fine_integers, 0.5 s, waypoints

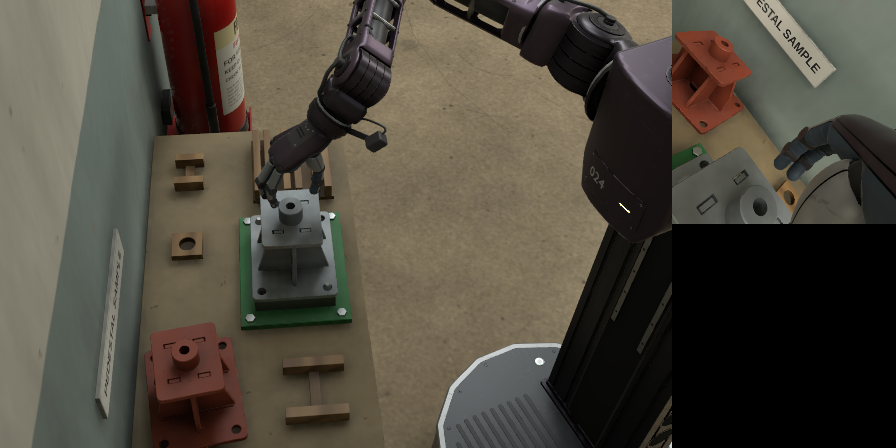R 500 -227 186, 6 0 -100, 100 -4 6, 50, tips 13 8 105, 20 71 105, 5 71 105, -8 34 56, -17 33 50. Base. Camera 797 554 1088, -28 -59 -76, -91 41 1
50002,-22716,18557,22302,21486,698,5038,1268,783,10459,2039,7062,10522,532,7098,10538,-799,3355,5577,-1745,3297,4992,0,0,0

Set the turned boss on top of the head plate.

42704,-20306,23116,22277,21486,722,5089,1276,791,10461,2040,7059,10524,529,7111,10538,-802,3395,5529,-1775,3300,4943,-5,-5,-2
